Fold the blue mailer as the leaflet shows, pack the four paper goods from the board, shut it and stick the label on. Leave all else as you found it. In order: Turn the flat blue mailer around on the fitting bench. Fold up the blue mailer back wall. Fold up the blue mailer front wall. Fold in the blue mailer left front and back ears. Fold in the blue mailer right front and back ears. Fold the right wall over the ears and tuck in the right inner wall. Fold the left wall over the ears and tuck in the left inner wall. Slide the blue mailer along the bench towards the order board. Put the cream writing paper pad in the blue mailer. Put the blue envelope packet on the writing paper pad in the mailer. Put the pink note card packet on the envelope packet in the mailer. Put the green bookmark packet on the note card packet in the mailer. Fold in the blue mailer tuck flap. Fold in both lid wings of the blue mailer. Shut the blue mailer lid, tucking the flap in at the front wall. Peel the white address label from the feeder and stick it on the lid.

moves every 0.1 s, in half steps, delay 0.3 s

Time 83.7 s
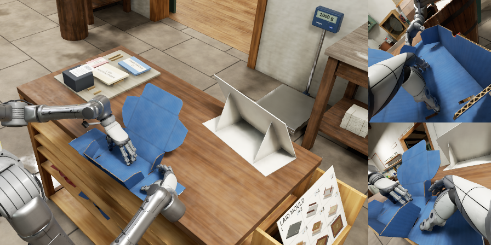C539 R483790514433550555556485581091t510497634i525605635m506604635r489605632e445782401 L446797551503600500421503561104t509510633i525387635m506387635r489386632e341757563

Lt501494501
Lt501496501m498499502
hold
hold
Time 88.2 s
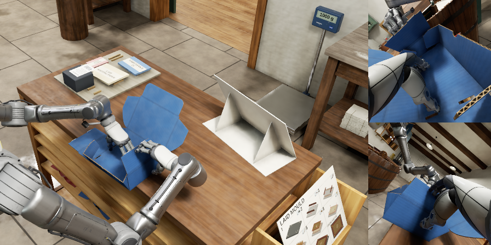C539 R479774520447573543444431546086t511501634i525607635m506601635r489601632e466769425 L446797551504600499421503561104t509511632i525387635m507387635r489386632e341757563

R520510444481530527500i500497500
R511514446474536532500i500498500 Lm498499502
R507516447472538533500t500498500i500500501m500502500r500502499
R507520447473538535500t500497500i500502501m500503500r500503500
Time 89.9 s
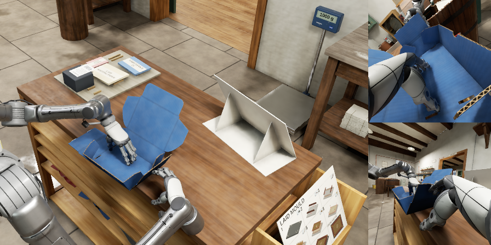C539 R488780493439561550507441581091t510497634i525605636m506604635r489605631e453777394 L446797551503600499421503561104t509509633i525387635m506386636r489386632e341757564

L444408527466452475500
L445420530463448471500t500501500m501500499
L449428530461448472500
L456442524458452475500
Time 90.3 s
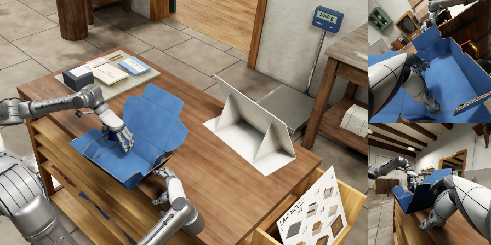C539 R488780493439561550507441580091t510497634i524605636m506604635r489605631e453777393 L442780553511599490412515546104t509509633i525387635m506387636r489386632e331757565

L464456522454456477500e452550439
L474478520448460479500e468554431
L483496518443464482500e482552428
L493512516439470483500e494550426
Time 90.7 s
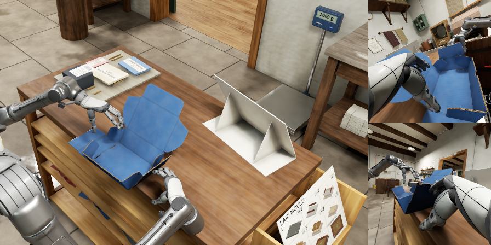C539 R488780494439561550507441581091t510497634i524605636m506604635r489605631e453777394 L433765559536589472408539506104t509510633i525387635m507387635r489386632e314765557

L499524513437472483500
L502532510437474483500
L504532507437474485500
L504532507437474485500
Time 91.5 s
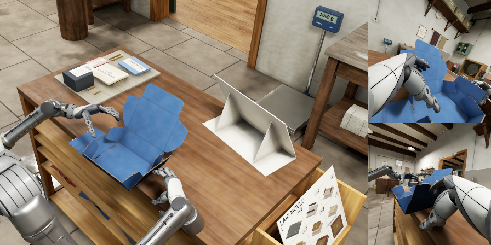C539 R488780494439561550507441581091t510497634i524604636m506604635r489605631e453777394 L432767563572536440431529434104t509510633i525387635m507387635r489386632e311784527

L490524474476494485500e481506469
L478514466487498495500
L471512463490500500500t500499500i500502500m500502500
L475514471500500498500t500496501i500503501r496502500
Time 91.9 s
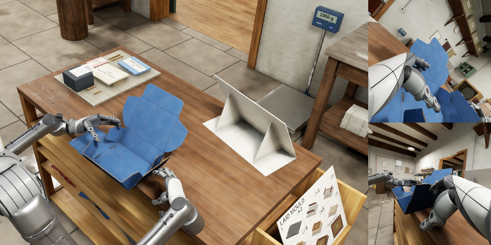C539 R488780494439561550507441581091t510497634i524605636m506604635r489605631e453777394 L434773562582502442443511419104t509510633i525387635m507387635r489386631e312789513

L485518481509500494500t500489503i499507502m500504501
L494514493509502496500t500482503i499511502m500506500r497502501
L498508498504502499500t500474502i499515502m500509500r497504501
L498506502502502500500t501464498i499520501m500512500r497505501
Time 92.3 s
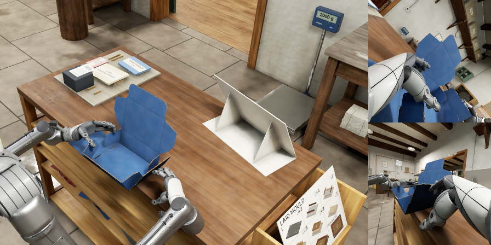C539 R488780493439561550507441580091t510497634i524605636m506604635r489605631e453777394 L429775556583496444444509417103t509508633i525389635m507388635r492387631e307789507

Lt500470496i499517500m500510500
L498504502500500500500t500479493i500514498m499511499r497503500
L500502502t497495496i500505498m499506499r498502500
L500502502t495508500i501496499m500501500r498502500
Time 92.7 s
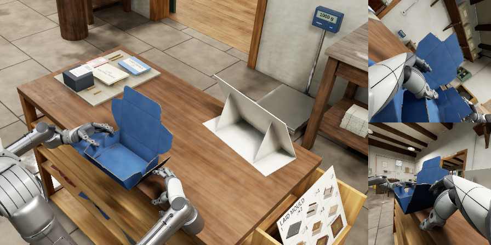C539 R488780494439561550507441581091t510497634i524604636m506604635r489605631e453777394 L429776555582496444445515418060t514479637i524408638m507399635r492393632e306789506

L498504502t496513502i501499499m500508500r498511501
L499504504500500500500t497518502i501497499m500507500r498515499
Lt497515501i501500499m500507500r498515499
L500506500502500500500t497519501i500495500m500499501r498508499e498498509
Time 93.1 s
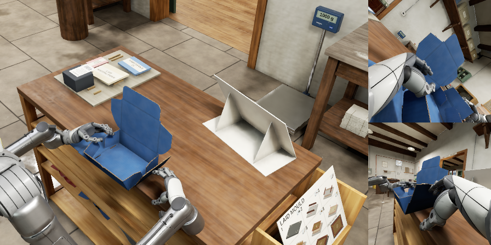C539 R488780493439561550507441581091t510497634i524605636m506604635r489605631e453777394 L429776555583496444445515418034t516464632i524419636m506408635r492397632e307790506

Lt498514500i500499500m500501500r498508499e493496514
L500508500502500500500t497516500i500497500m500498500r497502499
L500510500502500498500t498512499i500500501m500501500r497501500
L500510500503500497500t498514499i500497500m500496500r497494500
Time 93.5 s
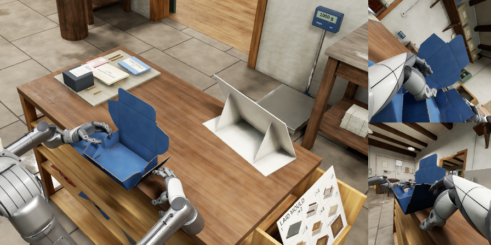C539 R488780493439561550507441580091t510497634i524604636m506604635r489605631e453777394 L430776556583496444445516418046t514477634i525416635m507415635r491414631e307789507

L500512498t498511499i500499500m500499500r496495501
L500514498503498497500r496494501
L500514498503498497500t499506500i500502500m500502500r498498501
L500516500503498495500t500499500i500503500m500503500r499499500
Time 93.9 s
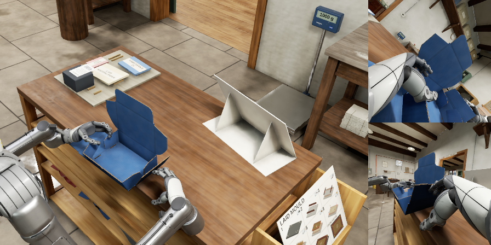C539 R488780493439561550507441580091t510497634i524604636m506604635r489605631e453777394 L430776557583497444446517418055t513485634i525414636m507414635r490419630e306789509

L502516500503500495500t500497500i500505500m500504500r499500500
L502516498505500495500t501497500i500504500m500504500r499501500e505502497
L500514498505498495500t501489498i500508499m500505499r499503501e502500500
L497514497505498495500t502477494i499516497m500509498e503502495
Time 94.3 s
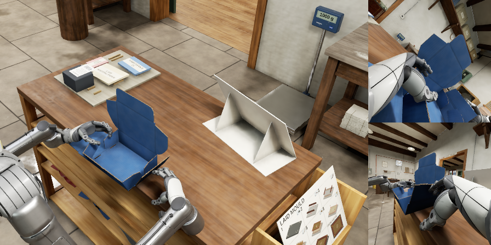C539 R488780493439561550507441580091t510497634i524604636m506604635r489605631e453777394 L430776557584497445447519418053t513483634i525414635m507415635r490417631e306789509

L497512497505498495500t502472490i498520495m500512497r499504500
L500508498505498495500t501483494i499514497m500510499
Ri501500499 L500506500505498495500t499495499m500506500r498504500
L500506500505500495500t497505503i500501501e508500500
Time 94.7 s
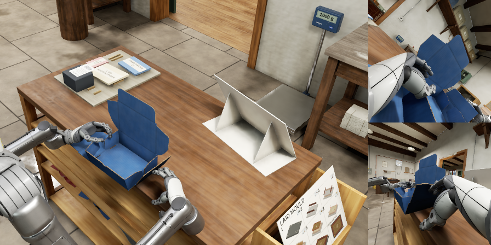C539 R488780494439561550507441581091t510497634i524605636m506604635r489605631e453777394 L430777557584497445447522418023t517462631i524426634m507422634r490421631e306789510

L498506500505500497500t497505504i500501501m500502501r498505500e502498508
Ri500501500 L498506500505500497500t497508504i500500501e498498509
L498508500505500497500t498504502i500501500m500502500r499506500e501498506
L500510498503500497500t498504501i500501500m500502500e506500501
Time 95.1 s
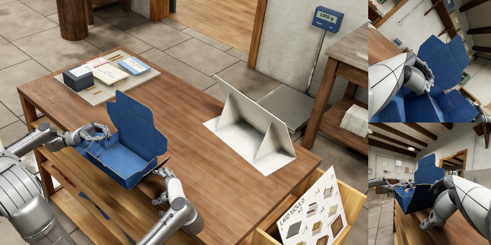C539 R488780493439561550507441581091t510497634i525604635m506604635r489605631e453777394 L430778557584496447449527418000t519449627i524437632m507432633r490424631e308789508

Ri500500501 L500510498503498497500t498504501r499505500e509502494
L498510498503498497500t498504502e505502497
L498510498504500499500t498504502m500501500e502500502
L497510497502500500500t498505502e500500502
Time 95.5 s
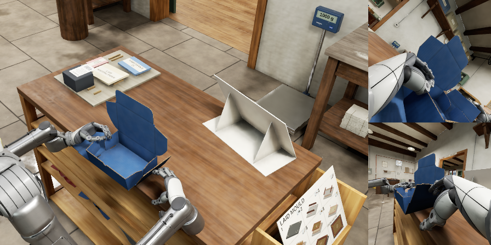C539 R488780493439561550507441580091t510497634i525605635m506604635r489605631e453777394 L431778558585496447451532419000t519451630i524437633m507434634r490428632e308789510

Lt498507502i501500501m500500501
Ri500500499 Lt498509503i501499501
Lt498510503
R498498502 Lt498511503i500498501m500499500
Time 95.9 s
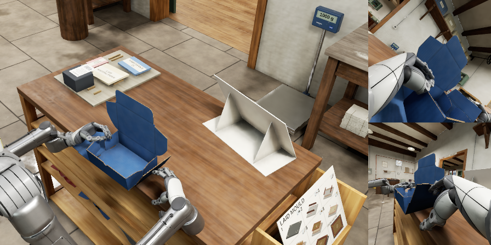C539 R488780493439561550507441580091t510497634i525604636m506604635r489605631e453777394 L431778558585497447452535420000t519451630i524437633m507435634r490429632e308789510

R496494511507492492500
R493488522513484483500t500502500i500498500m500498500r500498500 Lt498511502
R488480539520472471500t500503501i500497501m500499500
R485474552527464463500t500509501i500494501m500497500 Lt498511503
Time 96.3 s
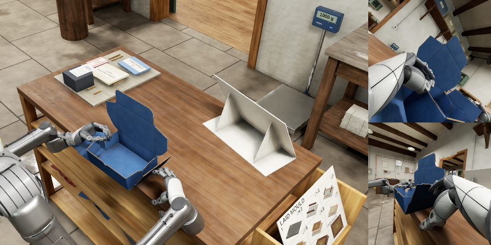C539 R488780494439561550507441581091t510497634i525604635m506604635r489605631e453777394 L431778558585497447452535420001t518453631i525436635m507435635r490430632e307789511

R486476558530460461500t500515501i500492501m500496500
R489482560529460463500t500515500i500492500m500496500
R486486558526462468500t499493499i500506499m500501500 Li500499500
R480488560519470473500t499492499i500505499m500499500r500498500
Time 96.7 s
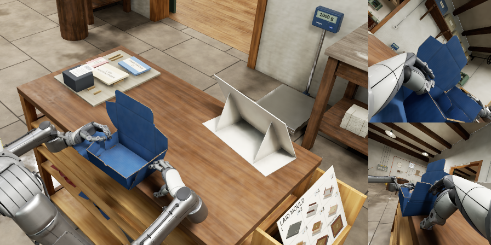C539 R486777501442566548482432571084t510501635i525600636m506603635r489603631e459775403 L431778558585497447451535420003t518454631i525435635m507434635r490430632e307788511

R468492558508482480500t499492499i500505499r500496500
R457498555497494486500t500499499i500500499r500499500
R455506545489500486500i500499500r500497500
R457516536484500481500t500508500i500495500m500497500r500494500
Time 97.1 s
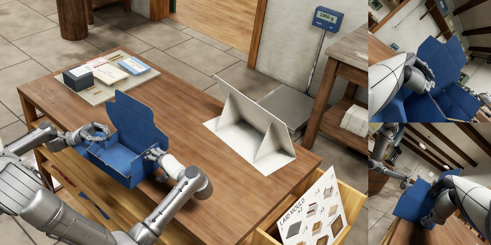C539 R484775513446570546449429548078t511505634i525598636m506600635r489603631e467769419 L431778558585497447451535420006t518456632i525434635m507434635r490430632e307788511

R461522529481500478500t501520500i499489501m500493500
R470524523480502476500t501522499i499488500m500492500r500496500
R481520515485502479500t500497500i500502500m500498500r500498500
R490514508488502484500 L499510496
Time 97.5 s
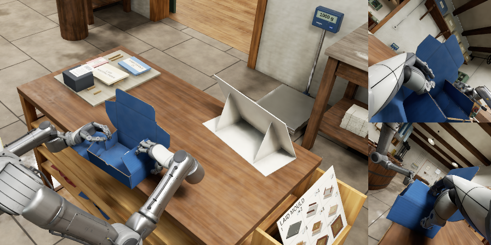C539 R476776522452578540440438550074t511505634i525594635m506597635r489598631e466769425 L431778558585497447451535420006t518456633i525434635m507434635r490430632e307788511

R493510506t498487500i501508500
R497504503497500497500t499495500i500503500
Rt500499500i500499500
Ri500499500
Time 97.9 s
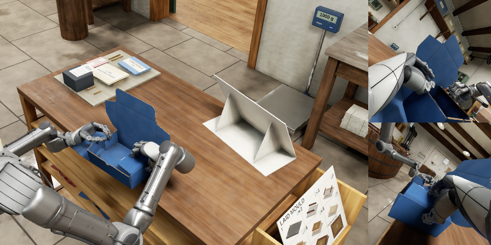C539 R472781526464588531433453557062t512513634i525591635m506592635r489594631e466768426 L431778558585497447452535420006t518456633i525434635m507434635r490430632e307789511

Ri500499500
R500502502498500498500
R501502506495498495500t500501500i500498500m500499501r500498500
R502502510494496491500i500500499m500500501r500496500
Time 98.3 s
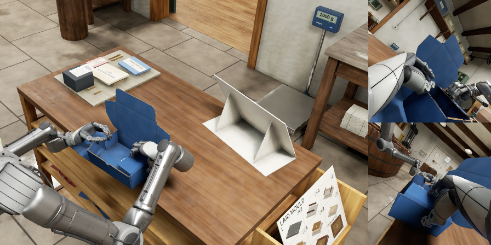C539 R472781526465589530432454558068t512509634i525593635m506593635r489593631e467768427 L431778558585497447452535420006t518456633i525434635m507434635r490430632e307789511

R503504512491496488500t500509500i500496500m500497500r500494500
R503502514491496488500t501521498i499489500m500493499
R503504514489494486500t502525497i499486500m499491499r500496500
R501506512488494484500t502525495i499485498m499489499r500496500
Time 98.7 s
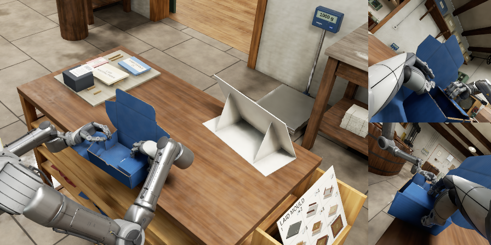C539 R472782527468591526429459558067t512510634i525592635m507593636r489591631e468767428 L431778558585497447452535420006t518456633i525434635m507434635r490430632e307789511

R498510511486496483500t501521495m500494499
R493518508485498479500t501518496i500490498m500493499r500495500
R493528506484498475500t500513498i500494500m500496500r500493500e498496519
R495542507488492472500t499512498i500495500m500497500r500495500
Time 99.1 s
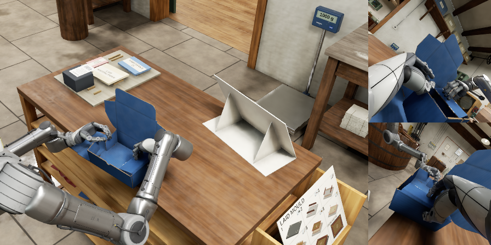C539 R474783529477596517424471558042t514523633i524580635m506583634r489585631e471763433 L431778558585497447452535420007t517457633i525434635m507434635r490430632e307789511

R500552508492486473500t499512498
R505550505495484479500t500517496i500494499m500495500r500496500
R507538503498486482500t500518496i500493499m500494500r500495500
R504524501t500517496i500492499m500494500r500495500
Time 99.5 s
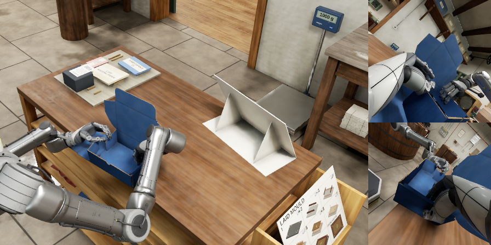C539 R475789530494600507418491557033t515527633i524574634m506578634r489578631e471761436 L431778558585497447452535420007t517457633i525434635m507434635r490430632e307789511

R502512500t499516496i499492498m500495499r500496500
R500506498500498500500t499516495i499492498m500495499r500496500
R500504498t499517495i499493498m500495499r500496500
R498502500t498517495i500493499
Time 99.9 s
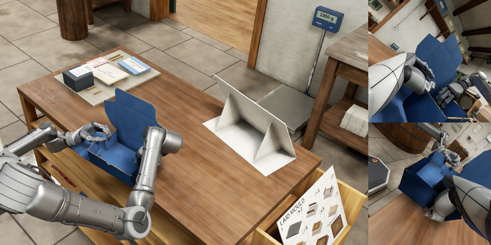C539 R477795530504600505414501551018t516535631i524568634m506571634r489573631e472760437 L431778558585497447452535420007t517457633i525434635m507434635r490430632e307789511

R496500501t498517494i500493498m500497499r500497500
R494498501t498518494i499492498m500496500r500497500
R494498501t498519493i499492498m500496500r500497500
R494496501t498520492i499490497m500496499r500497500
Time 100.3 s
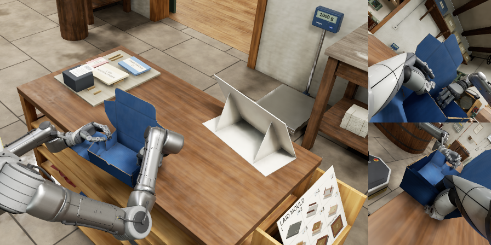C539 R479795529504600505413501550008t517541631i524563633m506566633r489568631e472760437 L431778558585497447452535420007t517457633i525434635m507434635r490430632e307789511

R494496501t498522491i499488496m500495499r500497500
R496494499t498524490i498487495r500497500
Rt498525489i498486495m500494498r500497500
R496494499t498526488i498484494m500493497
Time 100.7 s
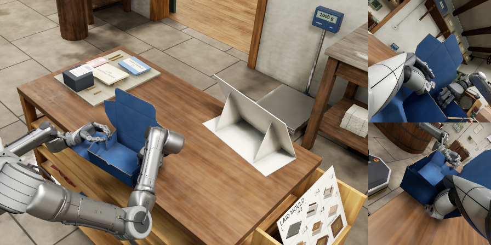C539 R479795529504600505413501550004t517542631i525563634m506562633r489564631e472760437 L431778558585497447452535420007t517457633i525434635m507434635r490430632e307789511

R496494501t498527487i498483493m499492496r500498500
R498492500t498528487i497482493m499491497
Rt498529486m499491496r500498500
Rt498529486i497481492r500494497
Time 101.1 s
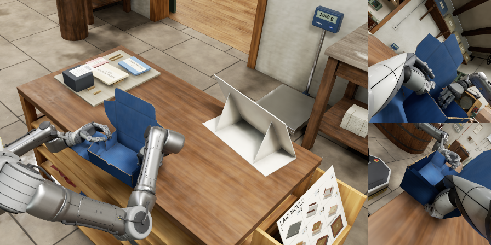C539 R479794529504600505413501550003t517543632i525563634m507562633r489562632e473760436 L431778558585497447452535420007t517457633i525434635m507434635r490430632e307789511

Rt497529486i497481492m500490495r500493497
Rt497529486r500494498
Rt497530485r500496498
Rt496530485i496482492r500495498
Rt496530485
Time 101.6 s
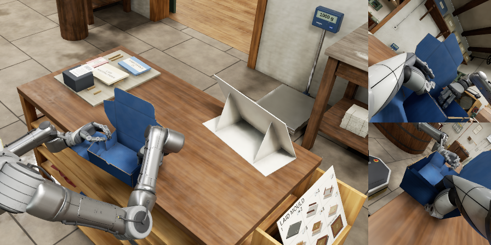C539 R479794529504600505413501550003t517542632i526562635m506561634r489560631e473759437 L431778558585497447452535420007t517457633i525434635m507434635r490430632e307789510

R500496498t496530486
R500494498t495529486
Rt495529486
Rt495529486
Rt494529486
Rt494529486m500490495
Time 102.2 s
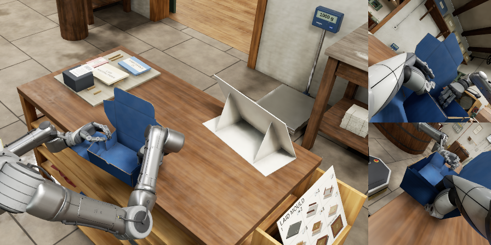C539 R479793529504600505413501550003t517542632i525562635m506561634r489560631e473759437 L431778558585497447452535420008t517458633i525434635m507434635r490430632e307789510

R500500498t491522490i498486494m500492495r500496498
Rt492515494i499490497m500494497r500497499
R500502498t493511496i499493498m499495498
R500504498t494509497i499494498m499496498r500498499
R500506498t495507498i499496498
R500506500t495506499m500497499
R500506500t495505499i500497499m500498499r500499500
R500506500t496504498
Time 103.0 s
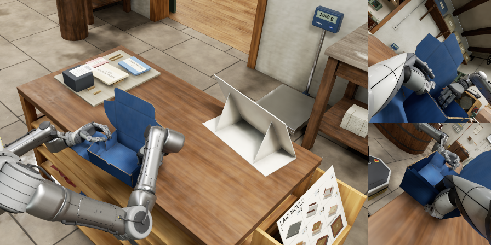C539 R479794529504600505413501550005t517541633i525563635m506562634r489560631e473759436 L431778558585497447452535420008t517458633i525434635m507434635r490430632e307789510

R500508498t496504498
R500508498t496504499m500499500
R500508498t496504499i499498500
Rt496504499
